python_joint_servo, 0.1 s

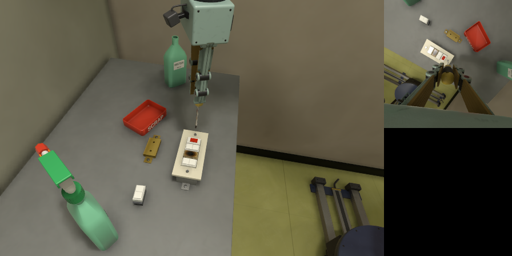R joints 11 53 76 0 50 145, 951 -183 242, 0 0 -100, 40 -92 0, 31. Torso joints 205. Base. Camera 903 312 631, 8 -67 -74, -98 -17 5
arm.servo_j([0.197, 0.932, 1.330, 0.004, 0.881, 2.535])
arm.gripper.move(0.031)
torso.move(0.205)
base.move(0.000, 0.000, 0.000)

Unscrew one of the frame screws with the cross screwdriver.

arm.servo_j([0.198, 0.932, 1.329, 0.004, 0.881, 2.834])
arm.gripper.move(0.000)
